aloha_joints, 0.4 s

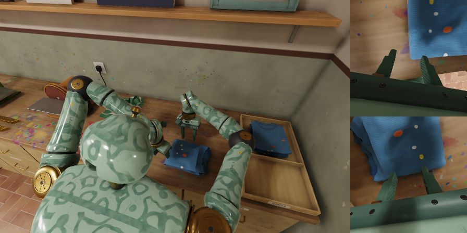R joints 108 18 -88 79 -126 133 -160, 525 -93 80, -23 -9 -97, 10 99 -11, 49. L joints 141 11 -112 124 119 -69 108, 393 1 83, 22 -8 -97, -31 -95 1, 50. Torso joints 219. Base. Camera -14 -197 738, 69 23 -68, 30 -95 -1
[2.455, 0.194, -1.957, 2.164, 2.082, -1.211, 1.881, 0.45, 1.879, 0.322, -1.530, 1.387, -2.200, 2.315, -2.785, 0.45, 0.219, 0.000, 0.000, 0.000]

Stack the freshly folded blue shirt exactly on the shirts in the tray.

[2.466, 0.117, -2.013, 2.174, 1.962, -1.095, 2.224, 0.45, 1.851, 0.146, -1.555, 1.244, -2.203, 2.298, -2.833, 0.45, 0.219, 0.000, 0.000, 0.000]
